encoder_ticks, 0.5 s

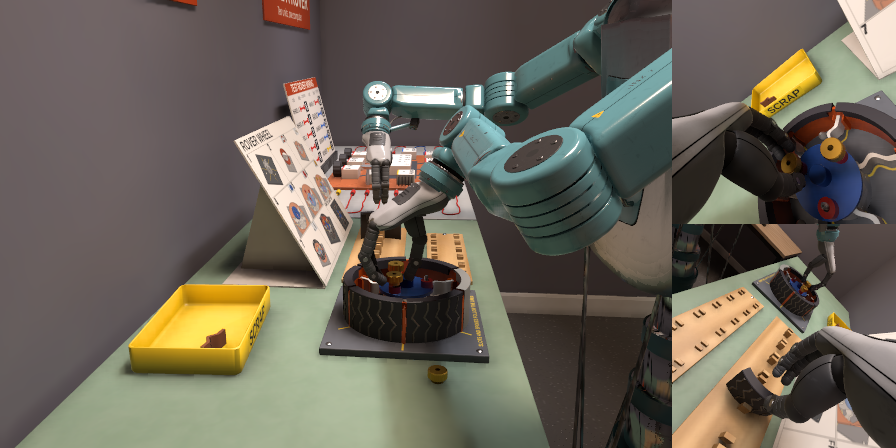R joints 51 46 -33 64 92 -91 -86, 494 -358 93, 0 0 -100, 1 100 0, 24, tips 15 27 125, 24 66 125, 7 66 125. L joints 60 23 -81 111 20 -103 97, 449 78 80, 0 1 -100, -95 -32 0, 28, tips 15 -25 124, 23 -69 125, 6 -69 125. Torso joints 341. Base. Camera 421 888 387, 13 -95 -27, -99 -13 -2
2624,2572,1667,2774,3094,1007,1065,24,15,27,125,24,66,125,7,66,125,2728,2309,1124,3316,2274,879,3148,28,15,-25,124,23,-69,125,6,-69,125,341,0,0,2048

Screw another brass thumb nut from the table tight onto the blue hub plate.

2623,2572,1667,2775,3094,1007,1066,24,15,28,125,23,67,125,7,66,125,2742,2345,1109,3339,2288,951,3082,14,15,-31,124,23,-61,126,6,-62,125,341,0,0,2048
